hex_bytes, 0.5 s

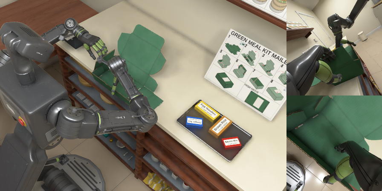R -69 1199 1060, -16 95 -26, 51 30 81, 96, tips 16 -9 123, 21 106 124, 4 106 125, -12 107 121, -28 104 102. L -192 1125 1221, 45 82 -36, -64 58 51, 57, tips 15 -11 124, 21 -82 125, 4 -84 126, -12 -83 121, -28 -86 109. Base. Camera 2084, 3 76 65, 100 -5 0

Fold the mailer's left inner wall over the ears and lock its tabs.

8008008008008008000007F48037F980080080080080080080080080080080080081572CA2070D81F8154C97FE8168008007D57FF7FD7C48007FF7E78007FE7DE800800800800
